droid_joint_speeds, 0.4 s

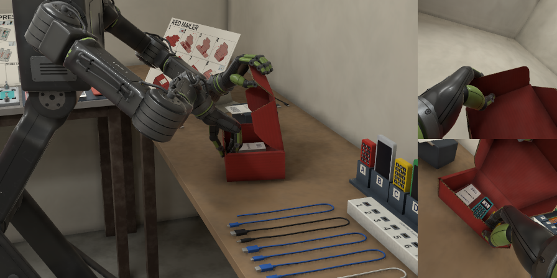R joints 58 33 -89 117 23 -77 76, 424 -49 853, 0 1 -100, 98 22 1, 0, tips 17 43 122, 21 56 125, 5 53 124, -12 49 121, -28 53 109. L joints 41 41 -73 98 -109 -44 159, 530 42 1037, 75 -65 -12, -9 7 -99, 10, tips 19 -35 123, 21 -61 123, 4 -60 123, -12 -62 122, -28 -63 109. Torso joints 457. Base. Camera 356 -1595 1471, 2 94 -35, 100 -2 -1

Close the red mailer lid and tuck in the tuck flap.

[0.00, 0.00, 0.00, 0.00, 0.00, 0.00, 0.00, 1.00, 0.000, 0.000, 0.000, 0.000, 0.000, 0.000, 0.000, 0.000, 0.000, 0.000, 0.000, 0.000, 0.000, 0.000, 0.000, -0.07, 0.20, 0.22, 0.51, 0.64, 0.49, -0.62, 0.62, -0.006, 0.043, 0.006, 0.001, -0.038, 0.005, 0.000, -0.026, 0.003, 0.000, -0.026, 0.000, -0.001, -0.025, 0.000, 0.000, 0.000, 0.000, 0.000]
